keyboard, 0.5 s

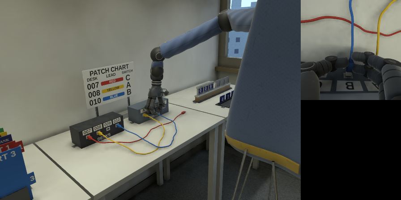R 3 520 1321, -9 99 -11, -63 -14 -76, 5, tips 0 -16 158, 15 10 160, -15 13 160. Base. Camera 565, -2 31 95, 100 5 0

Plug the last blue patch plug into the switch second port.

> a8 w8 x5 thumb 0 4 -2 index 0 -2 -2 middle 0 -3 -2
